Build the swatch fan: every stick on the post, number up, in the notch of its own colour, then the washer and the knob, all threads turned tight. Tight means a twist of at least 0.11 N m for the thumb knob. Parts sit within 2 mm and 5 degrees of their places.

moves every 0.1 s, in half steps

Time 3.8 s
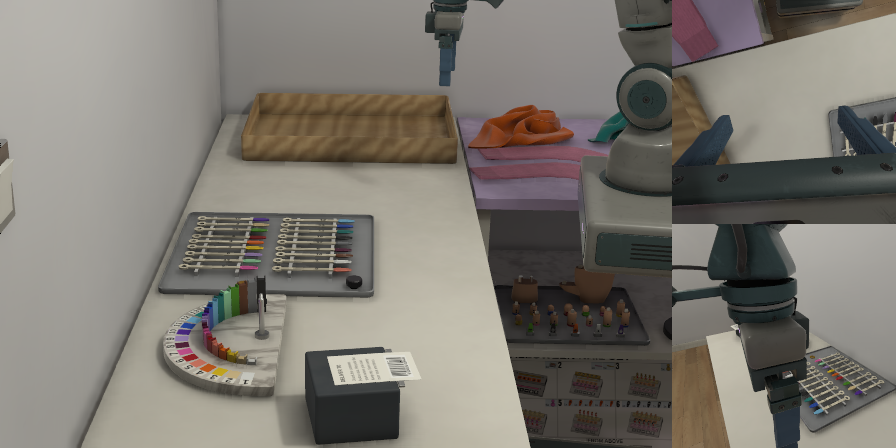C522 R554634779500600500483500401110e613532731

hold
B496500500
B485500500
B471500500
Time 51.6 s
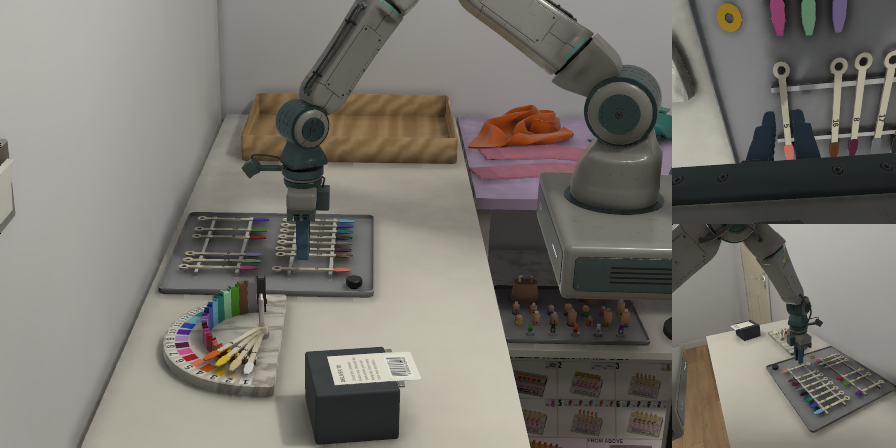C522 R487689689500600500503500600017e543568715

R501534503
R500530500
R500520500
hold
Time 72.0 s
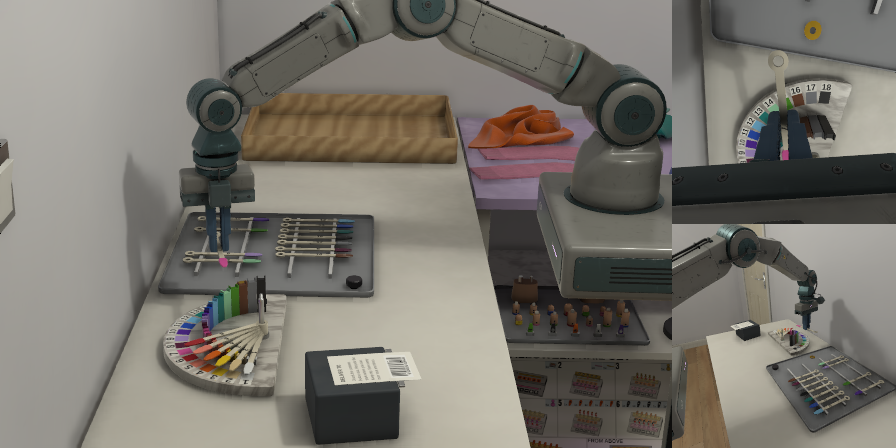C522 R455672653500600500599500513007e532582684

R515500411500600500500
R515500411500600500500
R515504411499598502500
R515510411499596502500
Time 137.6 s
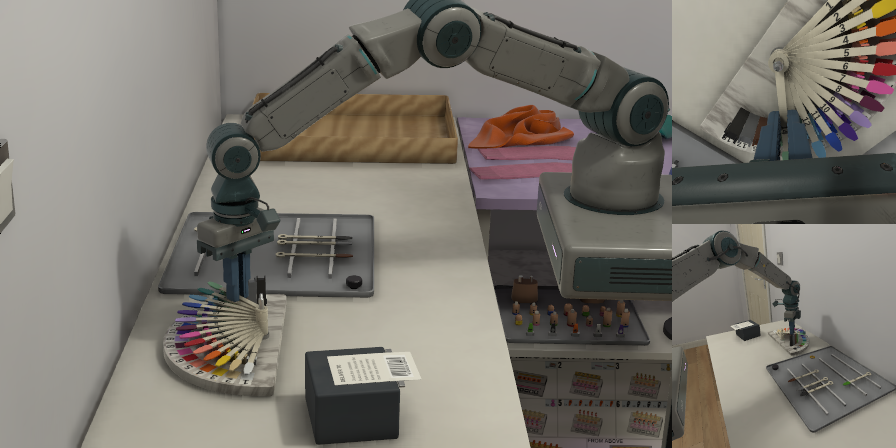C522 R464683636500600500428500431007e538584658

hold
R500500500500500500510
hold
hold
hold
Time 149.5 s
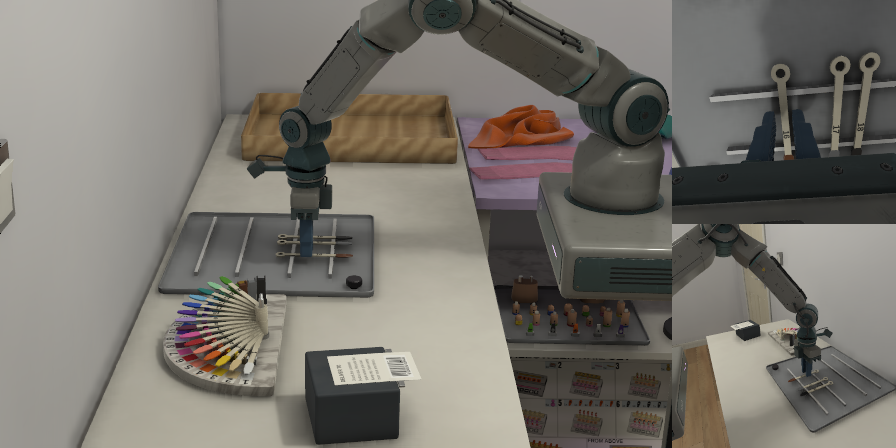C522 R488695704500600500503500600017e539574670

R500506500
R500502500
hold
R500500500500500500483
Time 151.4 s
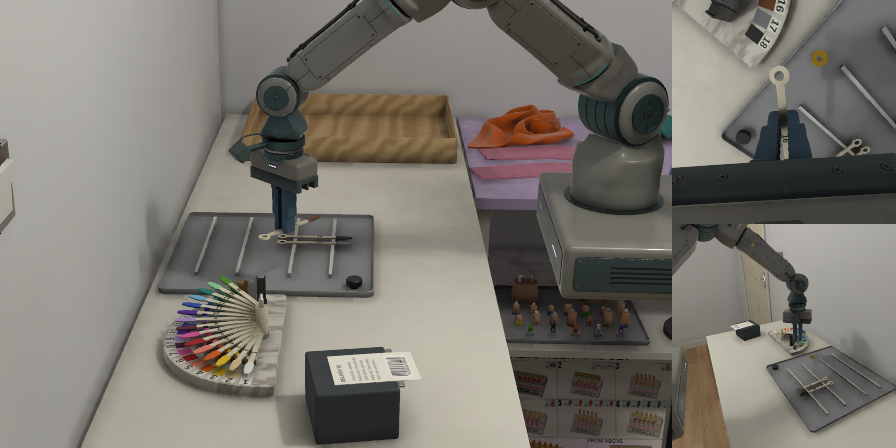C522 R479672673500600501421499562007e550563662

R467502374498394499500
R466502376498396499500
R470510384500402500500
R473518396500414500500
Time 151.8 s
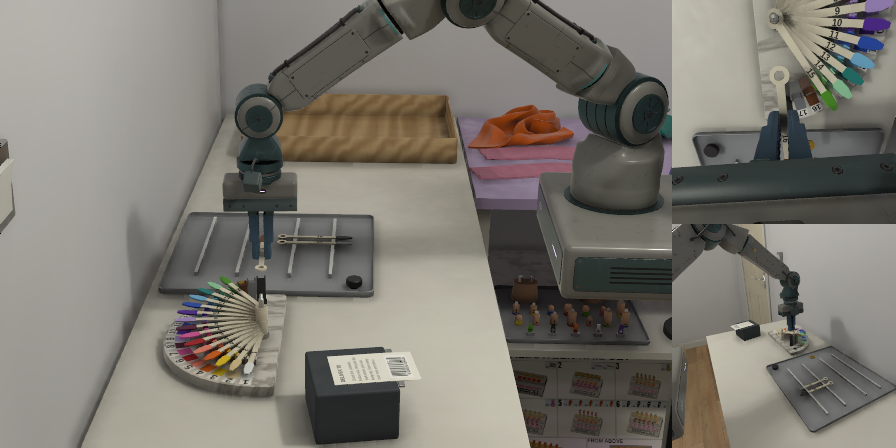C522 R472673646500600501401500488007e547570658

R481518430498440499500
R491512464497468501500
R496506488499488502500
hold
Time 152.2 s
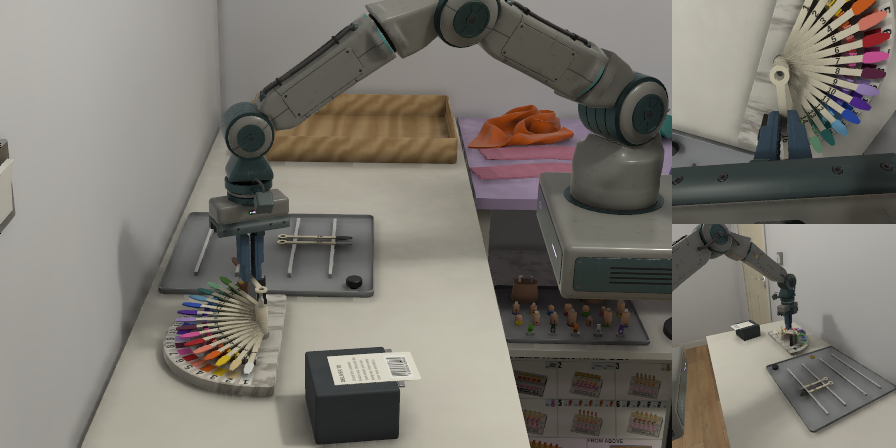C522 R469675636500600500409500459007e544576655

hold
hold
hold
hold
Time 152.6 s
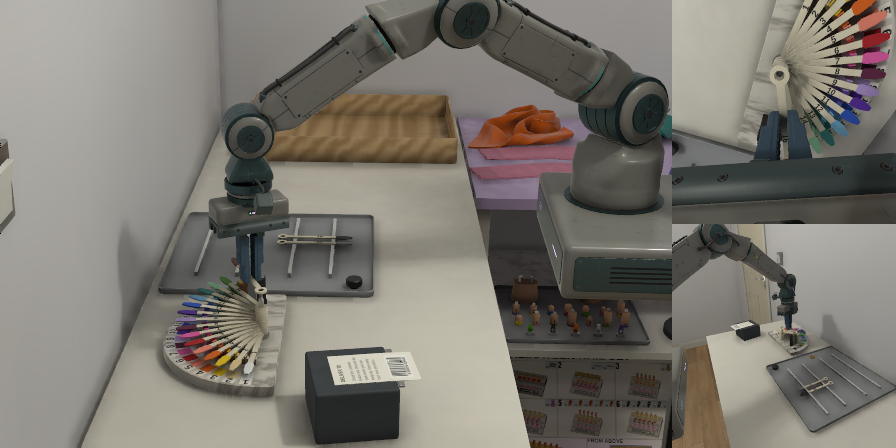C522 R469676636500600500409500459007e544576655

R500508500
R501516503
R501520503
R500516500
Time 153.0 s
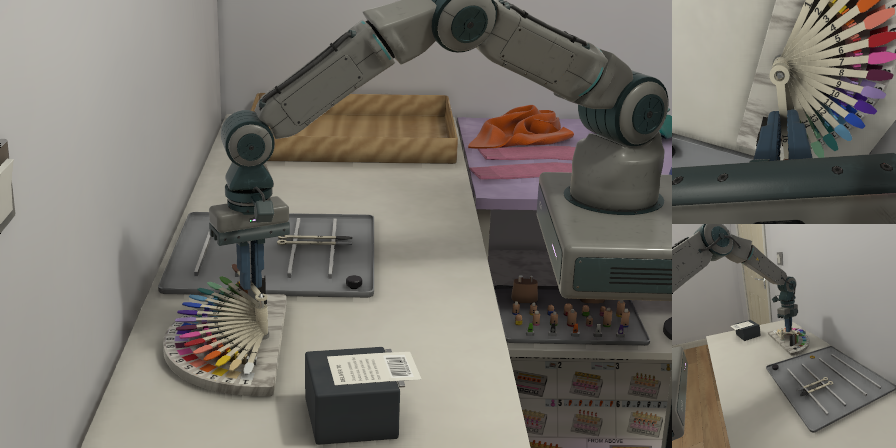C522 R469679636500600500409500460007e543577655

R500508500
hold
hold
hold
R500504500
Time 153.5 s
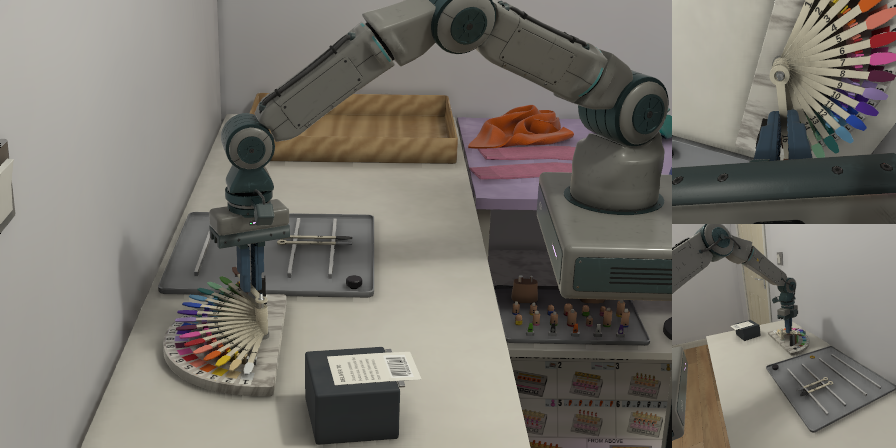C522 R469680636500600501409500460007e543578655

R500508500
R500510500
R500510500
hold
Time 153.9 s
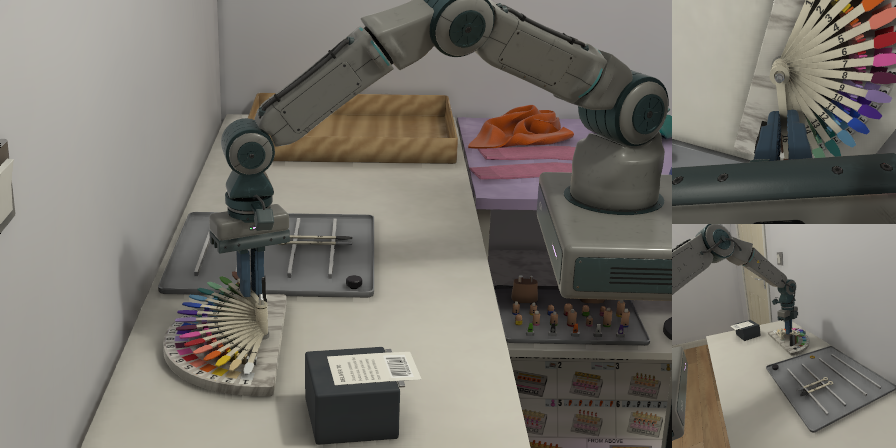C522 R469682636500600501409500460007e542579655

hold
R500500500
hold
R500500500500500500510
hold
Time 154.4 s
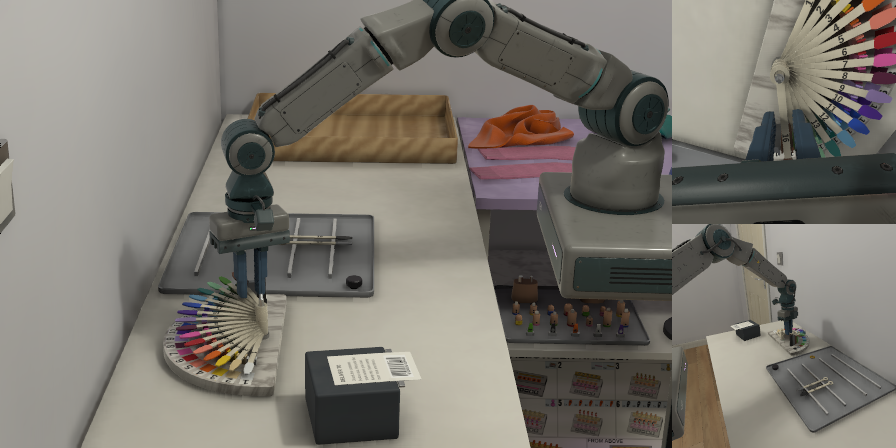C522 R469682636500600500409500460017e542579655

hold
hold
R500498500
R500490500
R501480503
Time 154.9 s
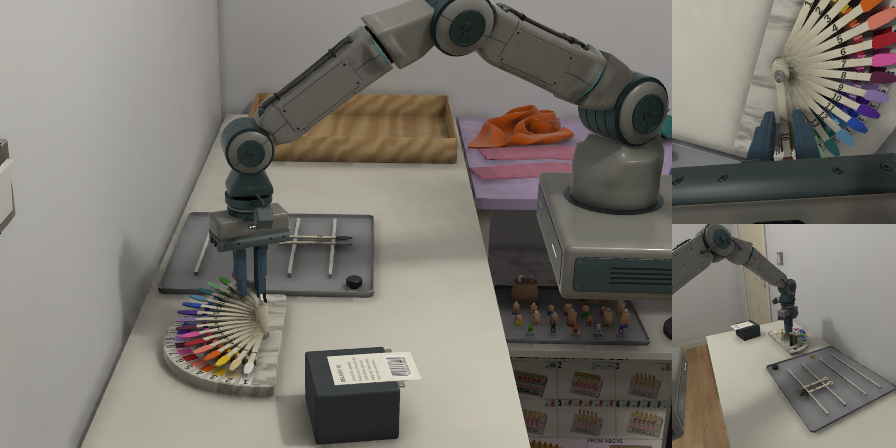C522 R469680636500600500409500460017e543578655

R503462510500506500500
R505452524500518500500
R511462557498540499500
R519484590498562499500
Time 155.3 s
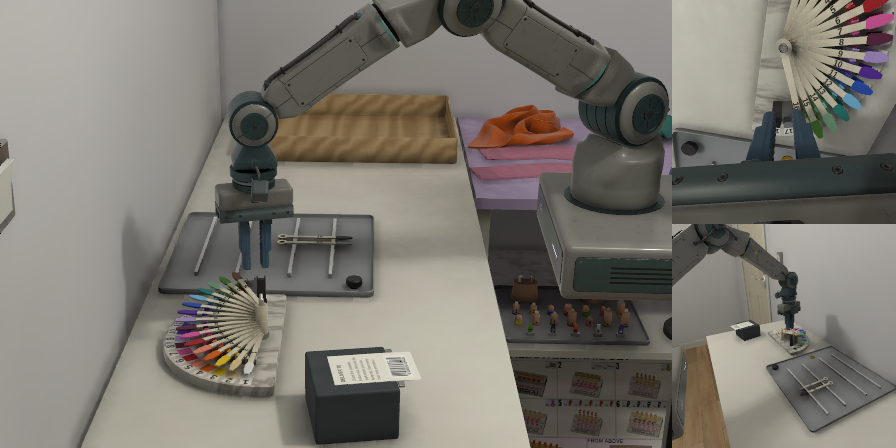C522 R471673645500600500402500480017e546572657

R523504613500578500500
R527518623500586500500
R528526626500588500500
R526528627500588500500
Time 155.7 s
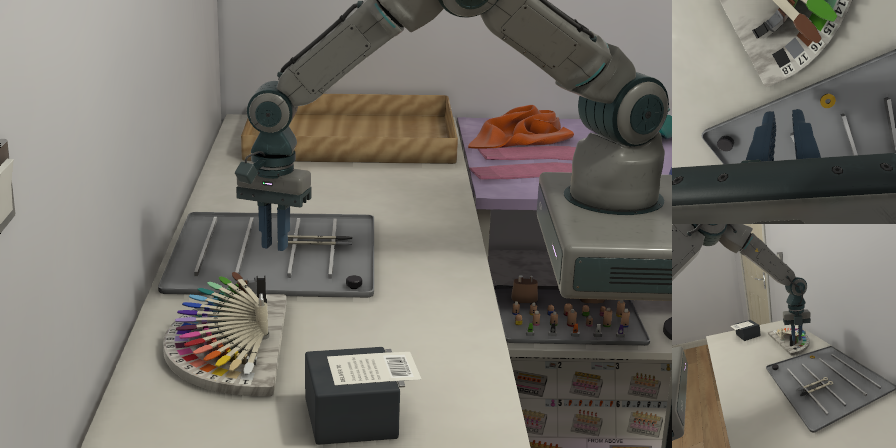C522 R477677671500600499410500543017e547566664

R526530627502588501500
R528530626503588499500
R528530626500588500500e481512525
R527530625500588500500e477518530
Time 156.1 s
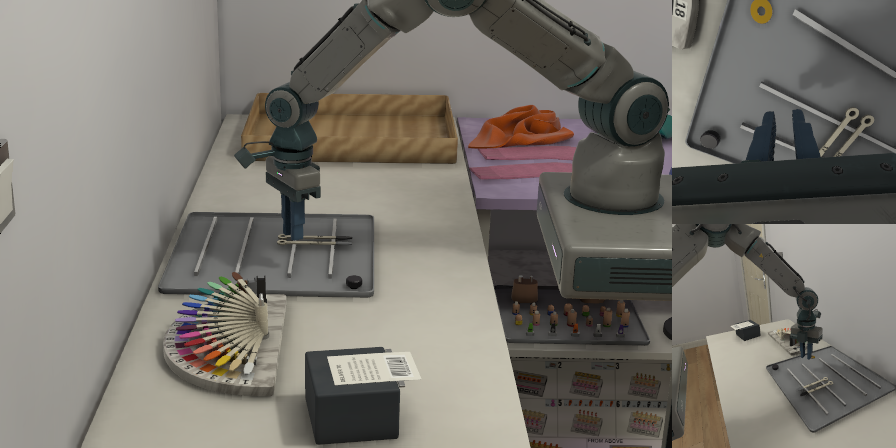C522 R483683699500600500456500590017e544567670

R526528616500582500500
R523524602500572500500
R515516569502548501500
R509510536502526501500
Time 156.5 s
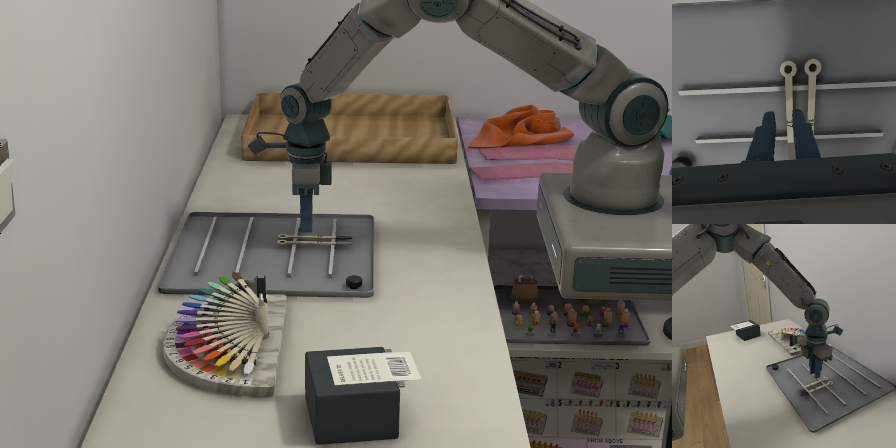C522 R487688717500600500501500600017e540571677

R502504512
R500500504
hold
hold
R500504500
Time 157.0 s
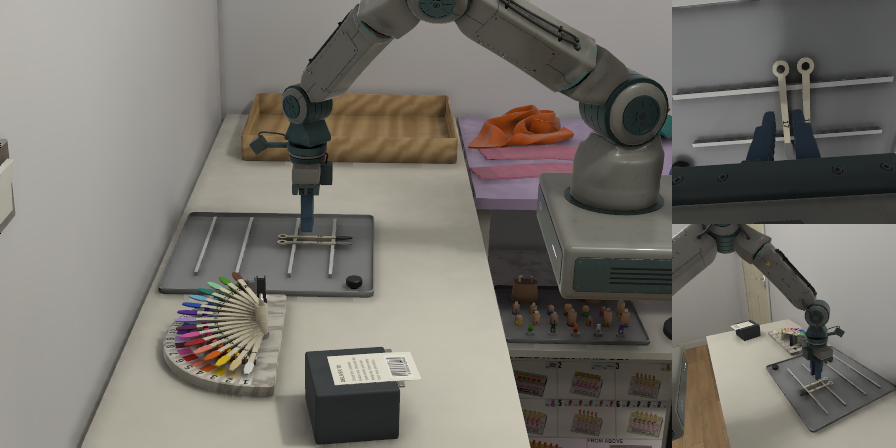C522 R487688718500600500503500600017e539571677

R500512500
R500526500
R500536500
R500530500
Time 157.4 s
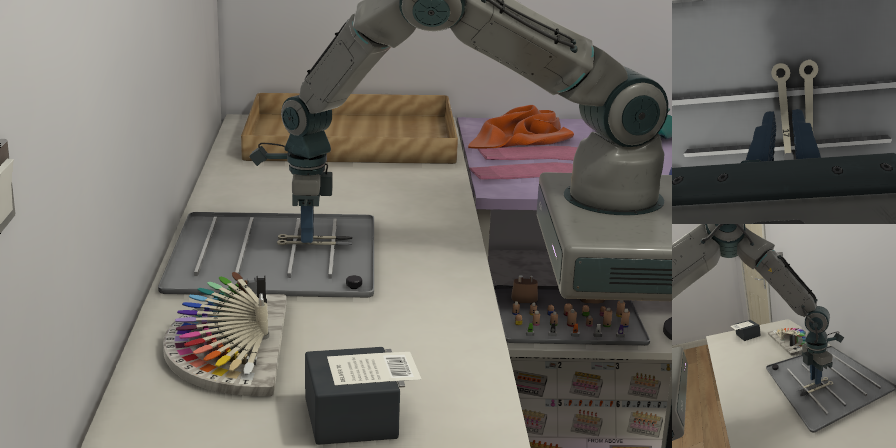C522 R487694718500600500503500600017e537574678

R500518500
R500508500
hold
hold
R500500500500500500483
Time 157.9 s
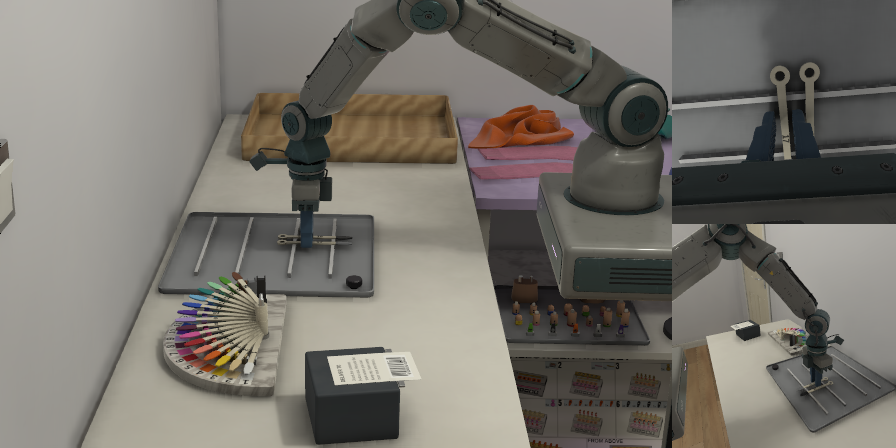C522 R487696718500600500503500600017e536576678

hold
hold
hold
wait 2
R500492500
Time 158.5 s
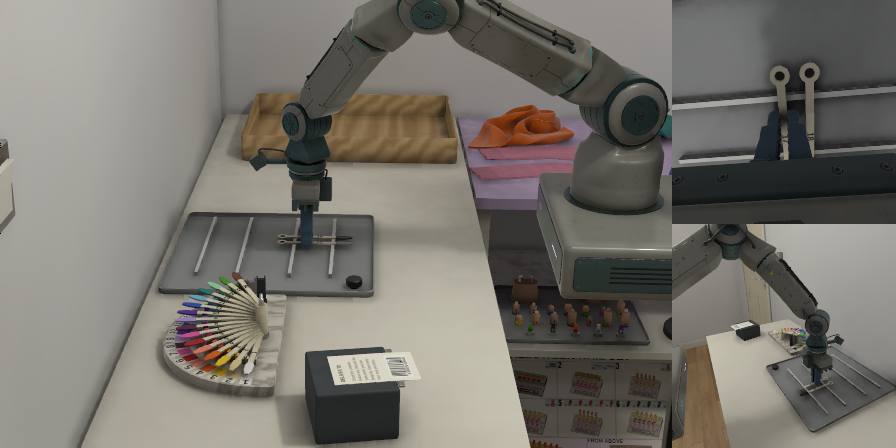C522 R487696718500600500503500600007e536576678

R501480498
R500456489500494500500
R496432477500484500500
R488416445500464500500
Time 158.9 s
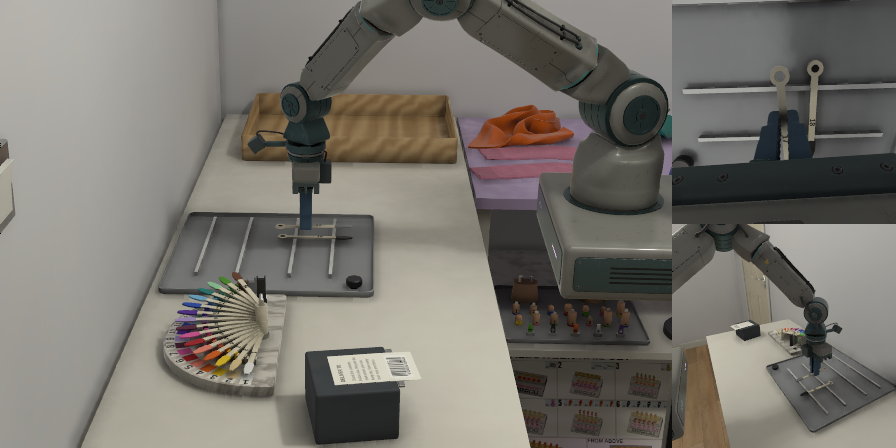C522 R487684714499600500494500600007e540570676

R482416411499444497500
R479434388501430498500
R476458378501422498500
R475482375500418500500
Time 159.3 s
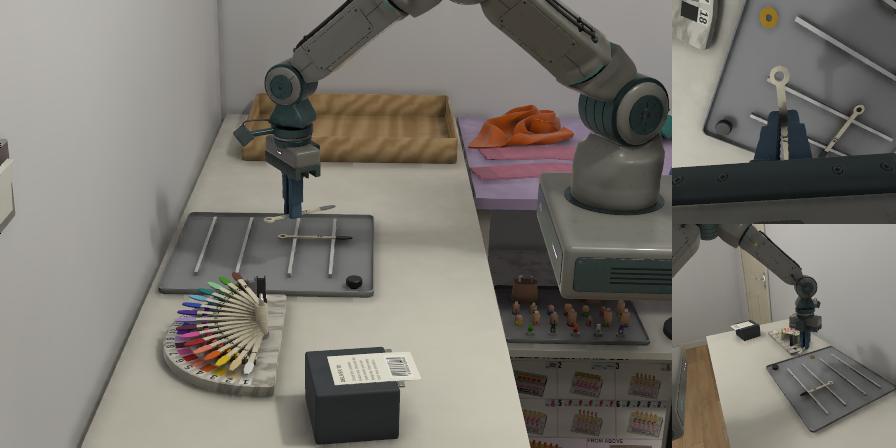C522 R482672690500600501443500582007e549562668

R475496375498418499500
R476500374498420499500
R476500374500420500500
R476502374500420500500
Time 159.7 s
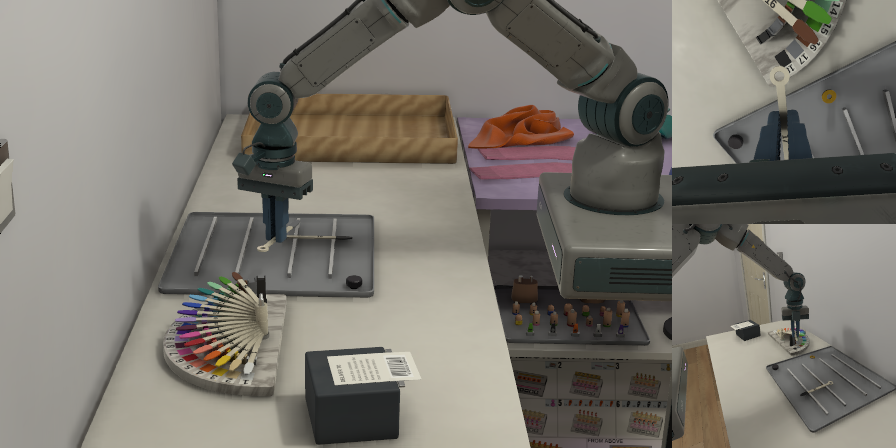C522 R477672666500600501409500541007e550564661

R474502377498420499500
R478510385498426499500
R481518399499436502500
R487518430499456502500
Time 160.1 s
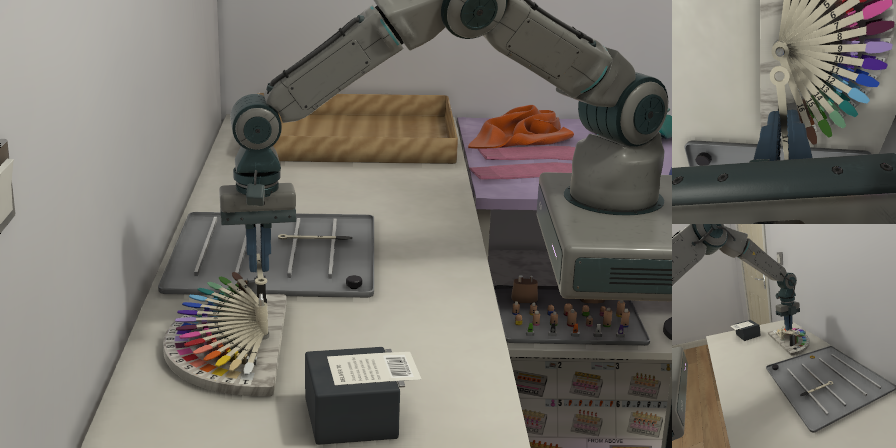C522 R471674639500600501402500483007e547572655

R494512463500476500500
R498506488498490499500
hold
R500500500
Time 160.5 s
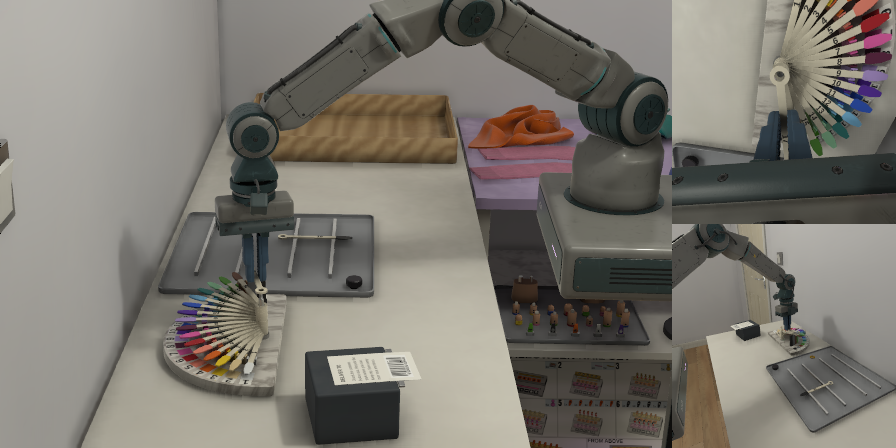C522 R471676637500600500403500476007e546575654

hold
hold
hold
R499508502
R499516502
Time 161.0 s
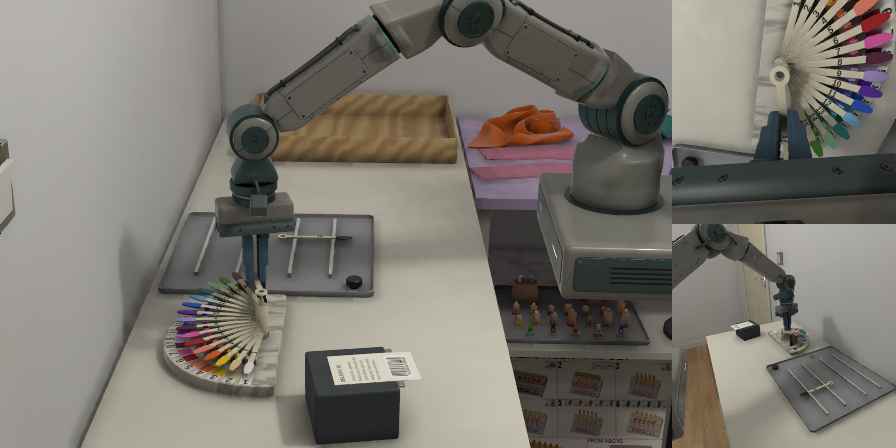C522 R471677637500600500403500476007e545575654

R499518502
R500516500
R500510500
hold
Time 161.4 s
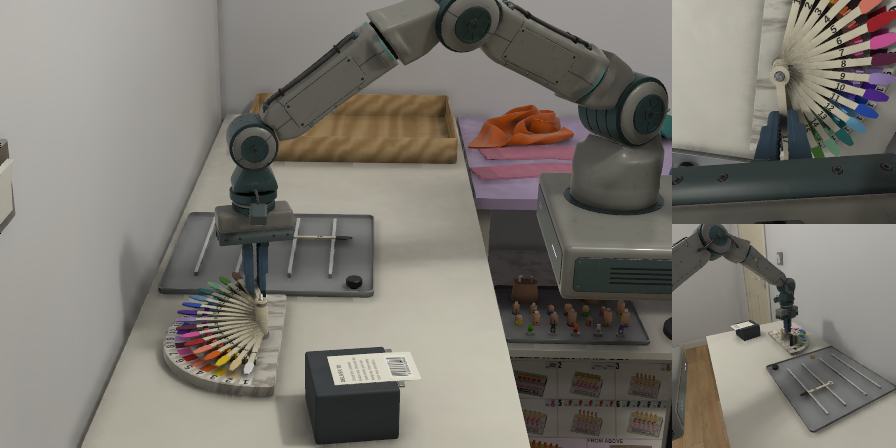C522 R471680637500600500403500476007e544577654

hold
R502504501
R502510501
hold
hold
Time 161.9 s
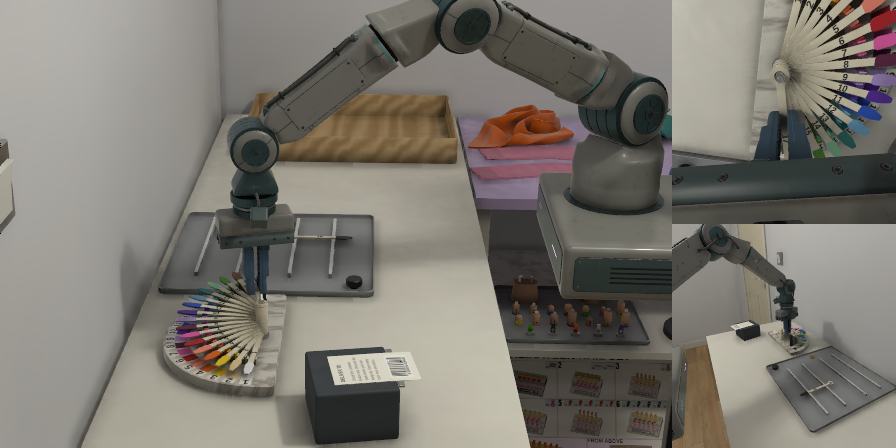C522 R471681637500600500403500476007e544577653

R500500500
hold
R500500500500500500510
hold
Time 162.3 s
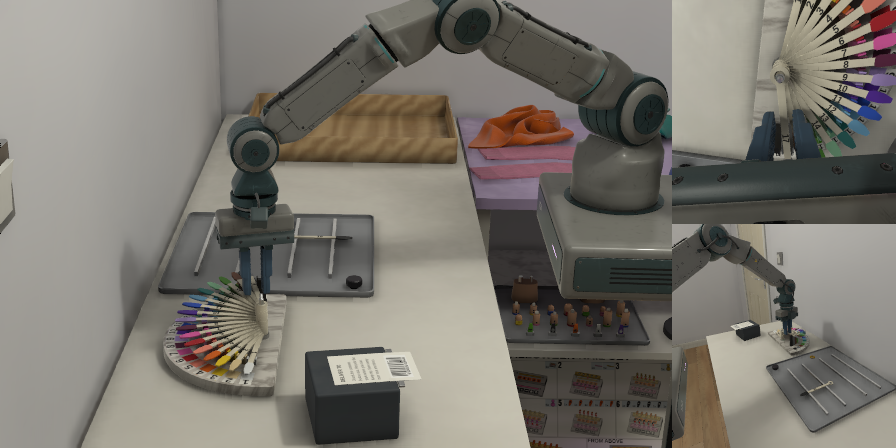C522 R471681637500600500403500476017e544577653

hold
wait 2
R499492502
R499480502
R503462510500504500500
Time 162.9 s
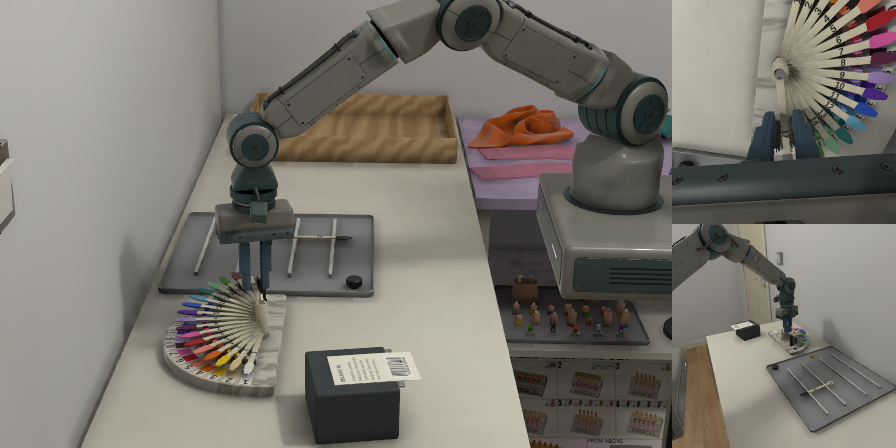C522 R471678637500600500403500476017e545576654

R504454521500514500500
R509466551500532500500
R515484584500548500500
R518496604500560500500
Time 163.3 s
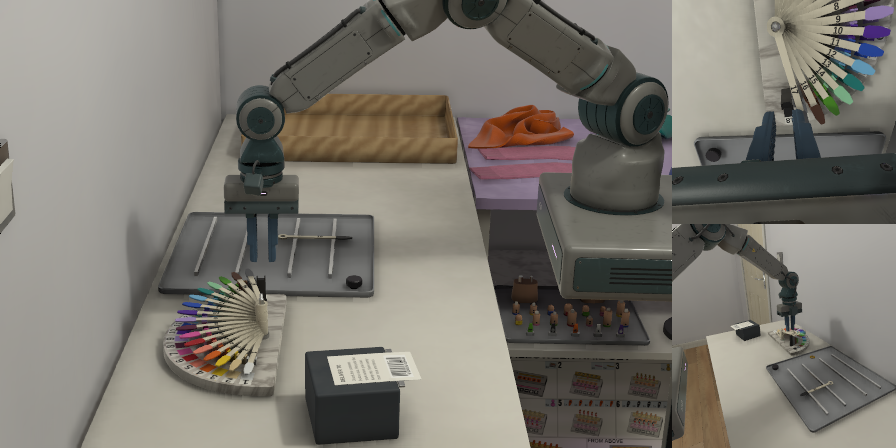C522 R473672650500600500400500503017e548569657

R520502614500568500500
R521512617500570500500
R521518617500570500500
R521524617501570498500
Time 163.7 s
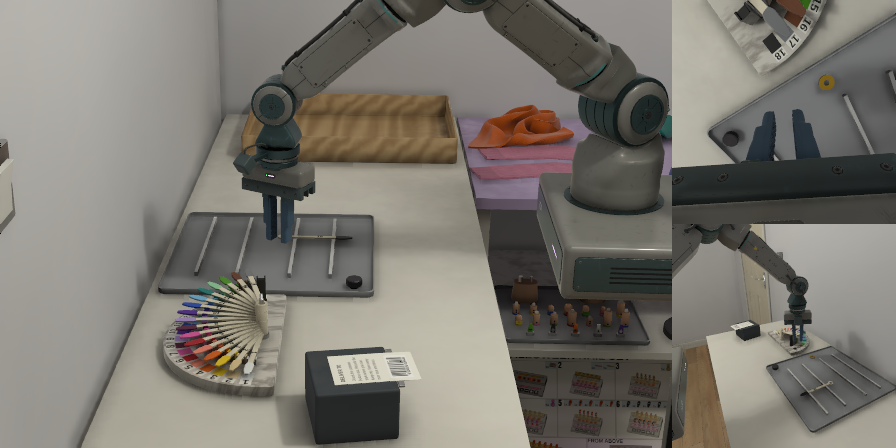C522 R478675675500600499416500554017e548564664

R520528616501570498500
R520530616502568501500
R521530617502568501500
R522530615500570500500
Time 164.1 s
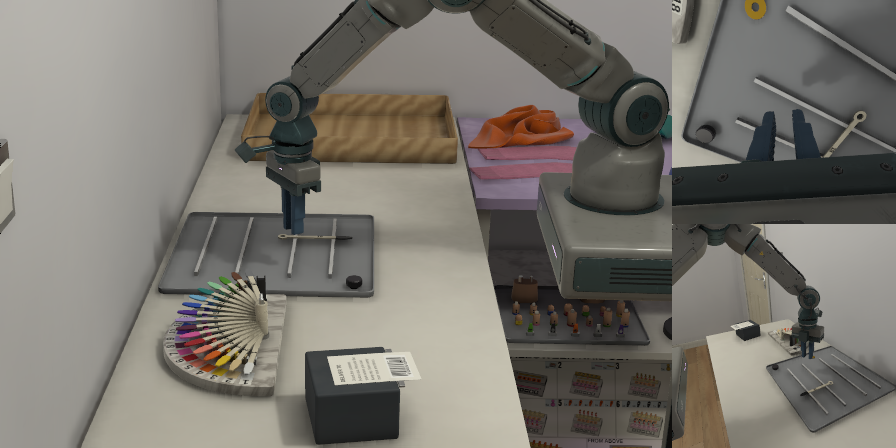C522 R483682700500600500454500589017e545566671

R520530614500568500500
R521528608500564500500
R518526594502556501500
R511516563502538501500
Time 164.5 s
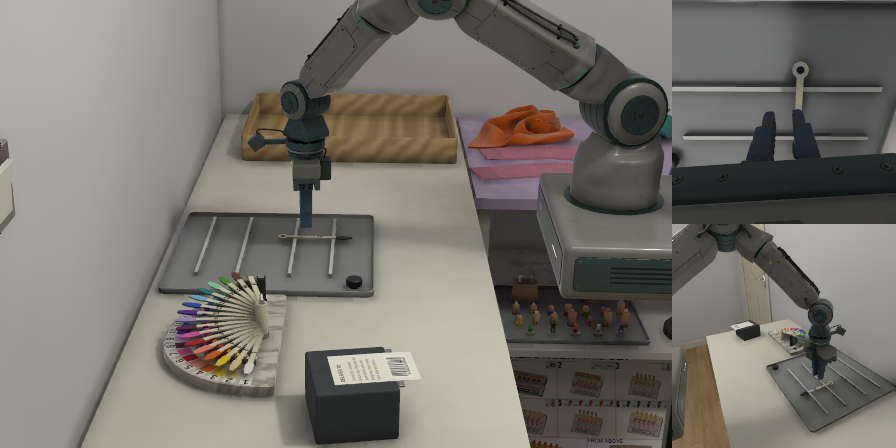C522 R487688722500600500497500600017e539570680

R505508535500520500500
R503502514500508500500
hold
hold
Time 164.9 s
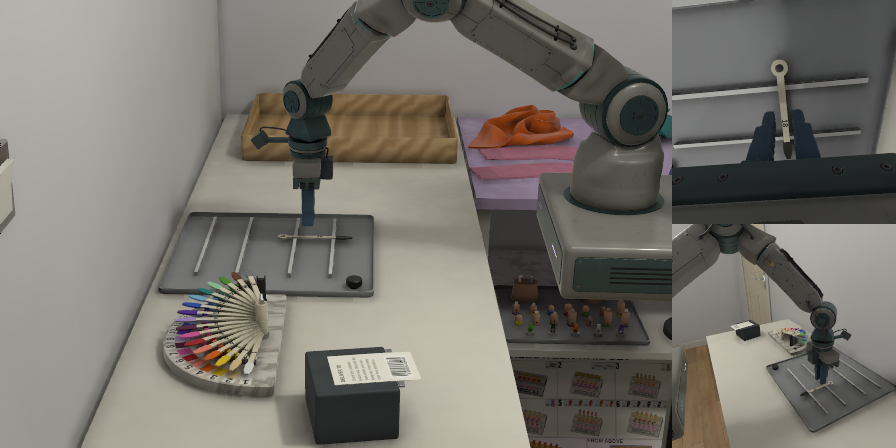C522 R488688725500600500503500600017e538572682

hold
R498506499
R498514499
R498526499
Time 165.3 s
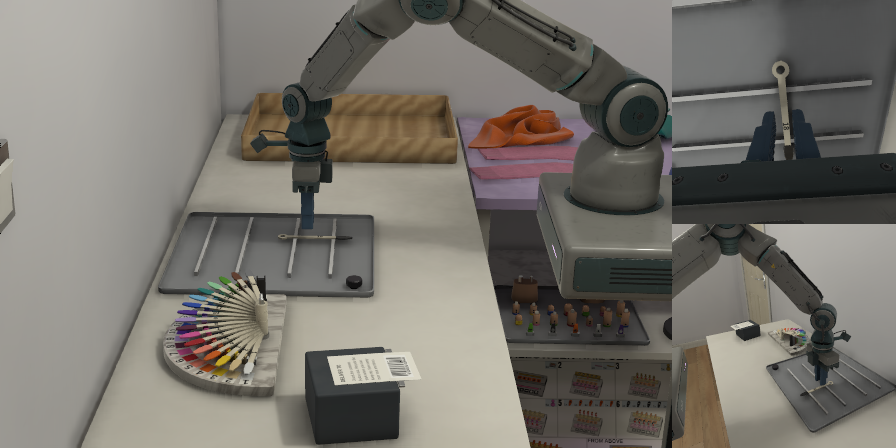C522 R487690725500600500503500600017e537573682

R498534499
R500528500
R500518500
R500508500
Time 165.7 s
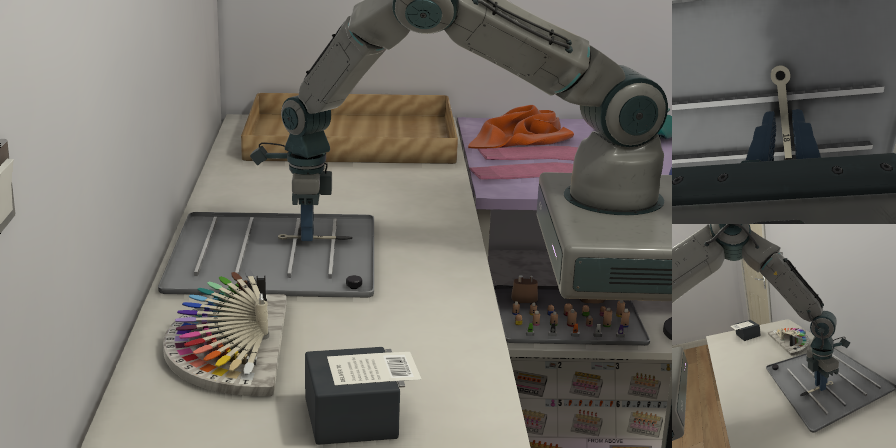C522 R487695725500600500503500600017e535576683

hold
hold
R500500500500500500483
hold
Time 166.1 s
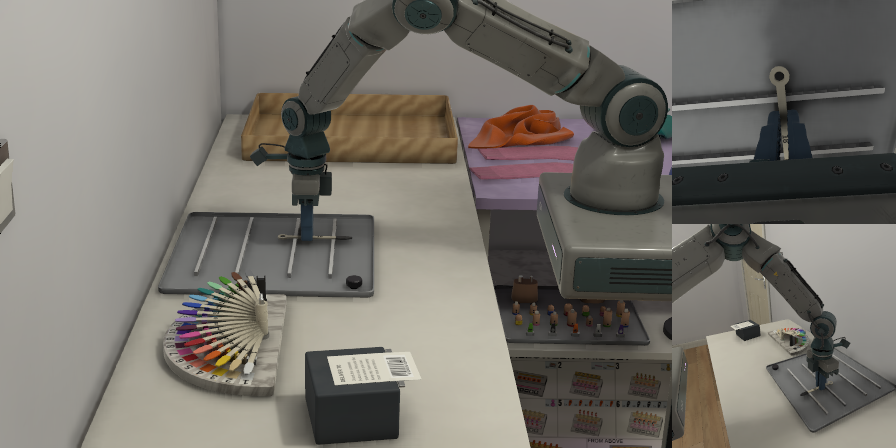C522 R487696725500600500503500600007e535576683

hold
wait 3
R500492500
R501480498
R499456491500494500500
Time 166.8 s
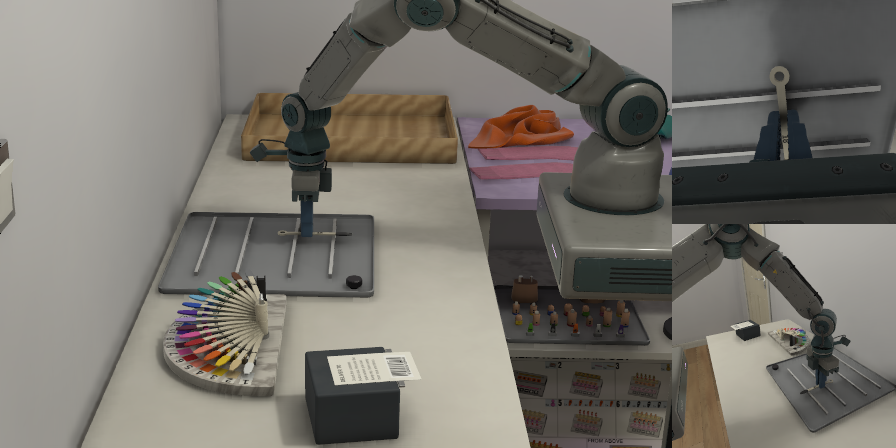C522 R487693724500600500503500600007e536575683

R498432478500488500500
R493416449500472500500
R486416419500456500500
R484436396501444498500
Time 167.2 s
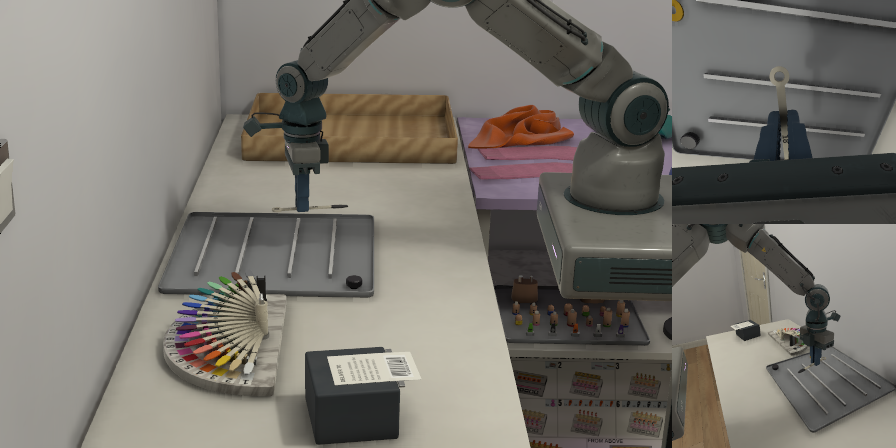C522 R485675711499600500478500597007e544565677

R483460387501440498500
R480480384500438500500
R482494385498436499500
R482500385498436499500
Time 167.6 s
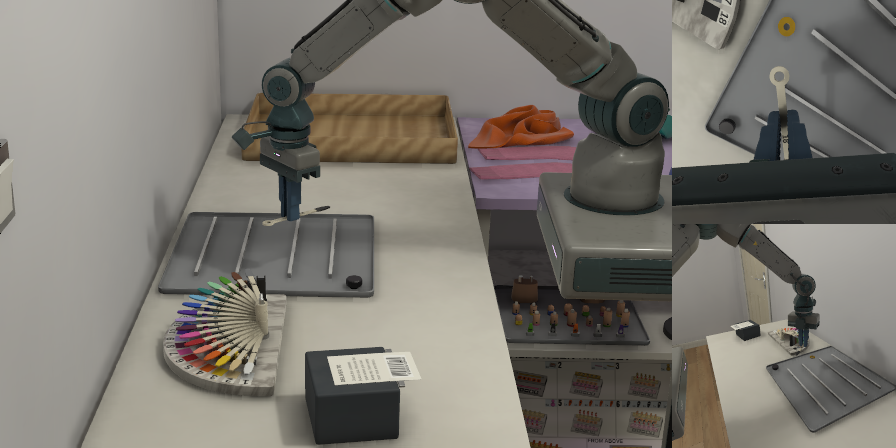C522 R481672686500600500435500576007e549562668

R482502385500438500500
R481500382500438500500
R482502385500438500500
R481506387500438500500
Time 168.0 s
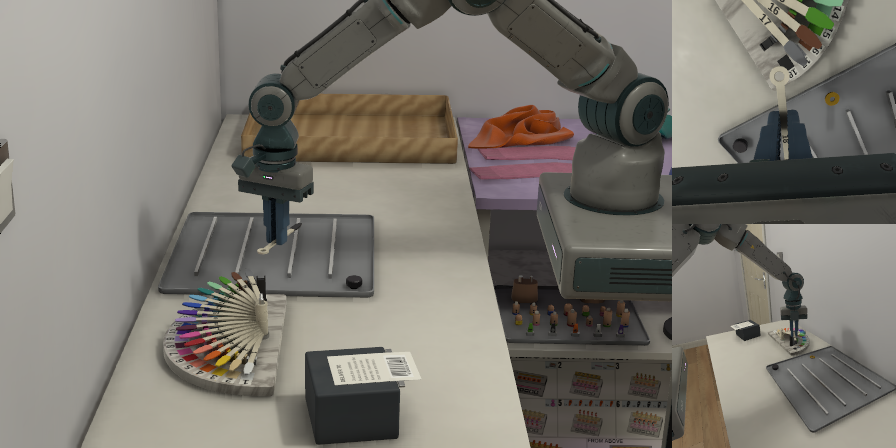C522 R477672661500600501408500538007e550564660

R481508387498438499500
R483512394498442499500
R487516406500450500500
R492514436499466502500
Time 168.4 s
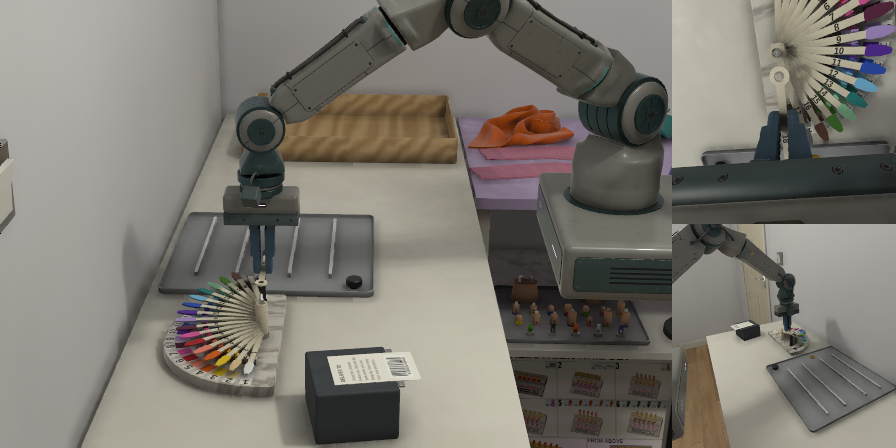C522 R473675639500600501400500498007e548572654

R497508466497482501500
R497502490498492499500
R499500497500498500500
hold
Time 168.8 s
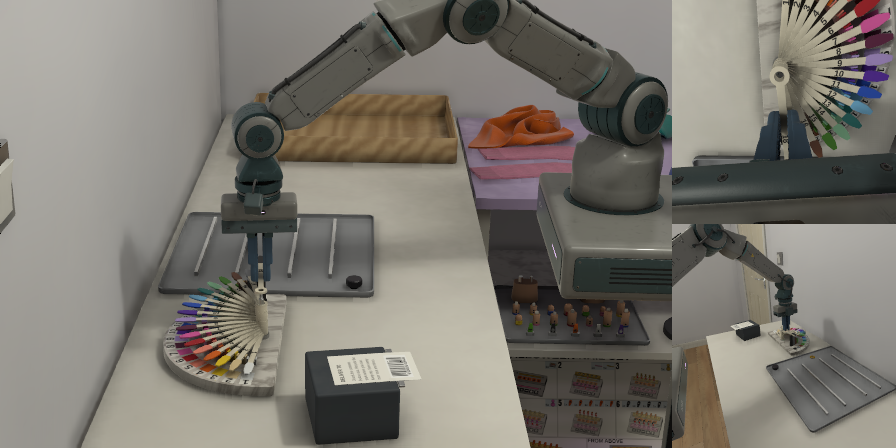C522 R473676637500600500400500493007e547573653

hold
R501508503
R501518503
R499520502
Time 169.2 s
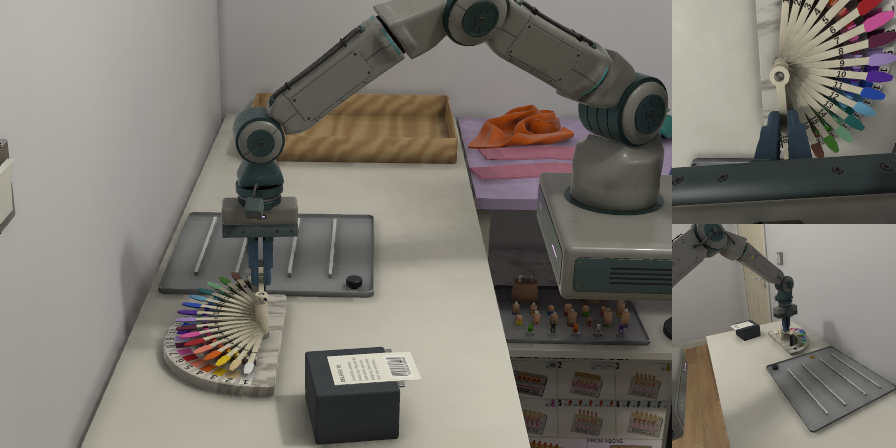C522 R473678637500600500400500493007e547574653

R500514500
R500508500
hold
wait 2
R500502500
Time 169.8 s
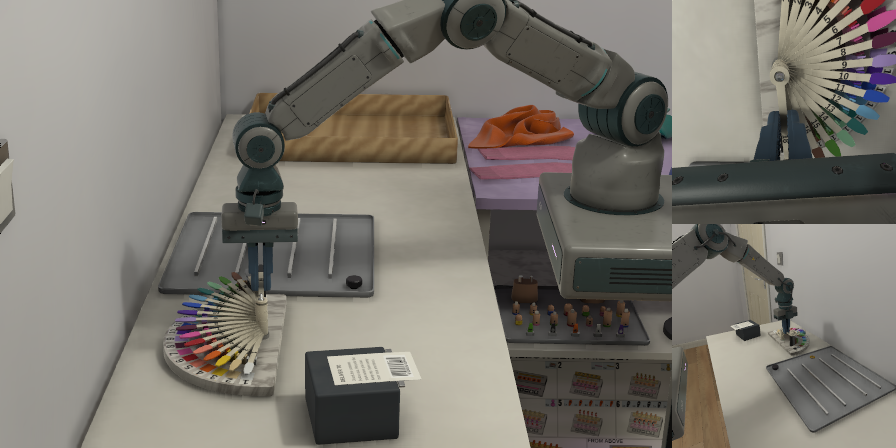C522 R473680637500600500400500493007e546575652

R500506500
hold
hold
hold
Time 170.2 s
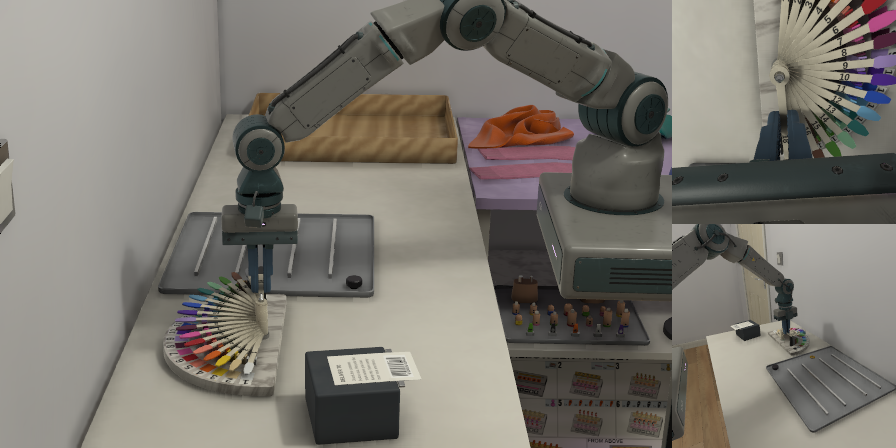C522 R473680637500600500400500493007e546576652

R499500502500498500510
hold
hold
hold
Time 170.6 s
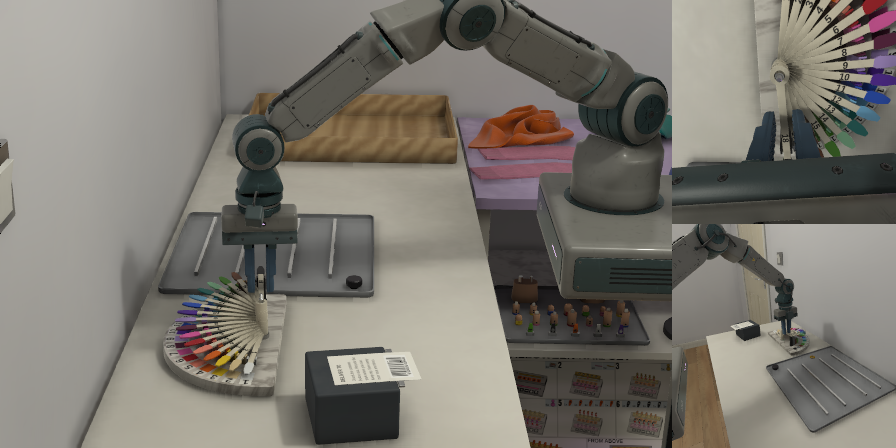C522 R472680637500600500400500492017e546576652

R502494501500500500518
R502486501
R500472506500502500500
R494458519
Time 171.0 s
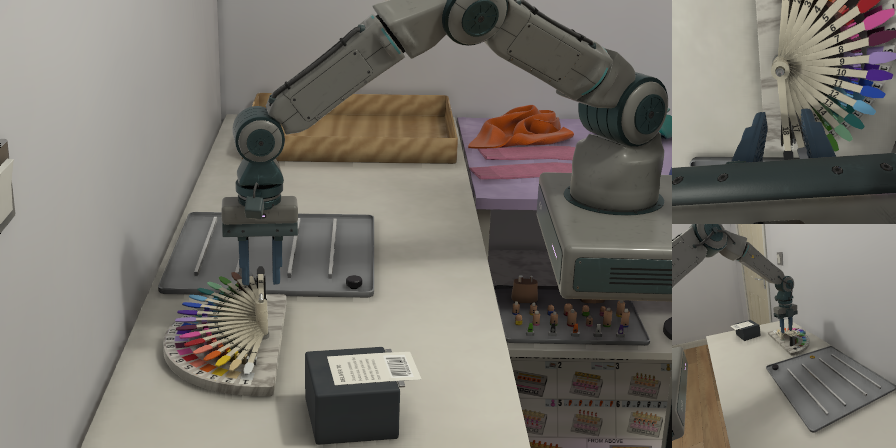C522 R472676638500600500400500493035e547574653

R488460540500502500500
R482478564500504500500
R476498579500506500500
R475510587500506500500
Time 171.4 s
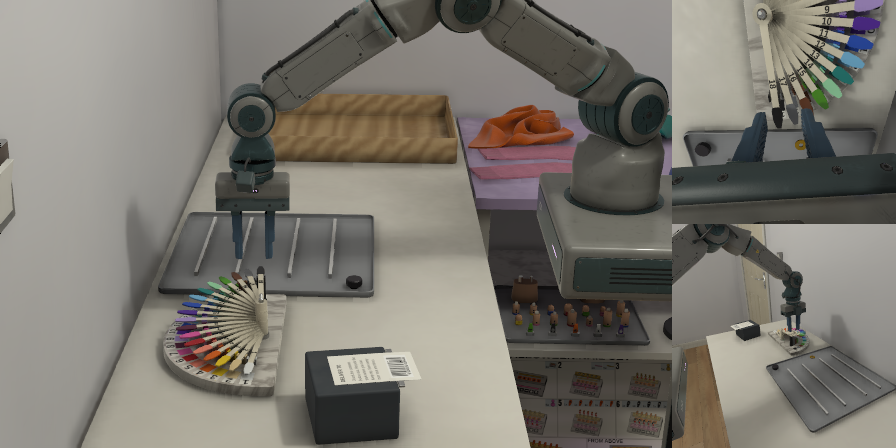C522 R468672652500600500400500496035e546571659

R474528589500506500500
R474552589500506500500
R476566585500506500500
R478568580500506500500
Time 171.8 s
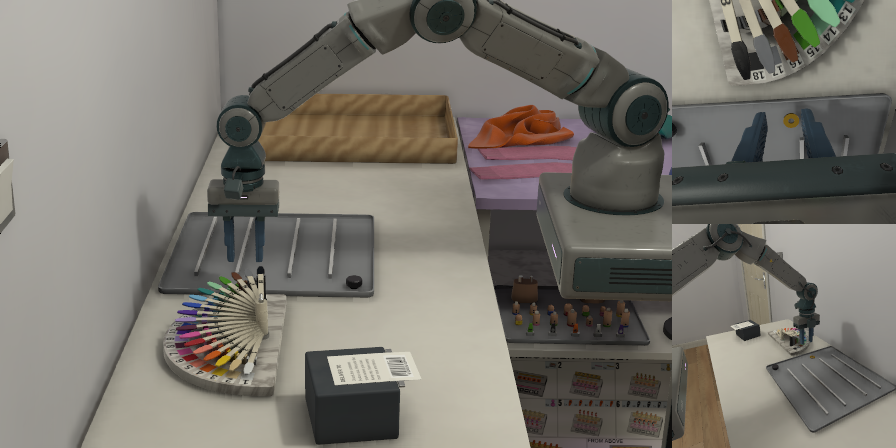C522 R463684671500600500400500501035e538576668

R484554560500506500500
R489534537
R496514516
R500504504
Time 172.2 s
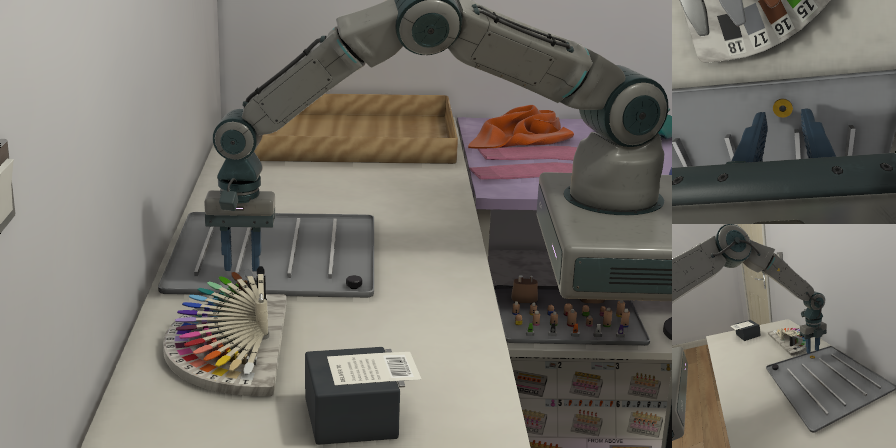C522 R461690678500600500400500503035e534582673

hold
hold
R502506501
R502514501
R502526501
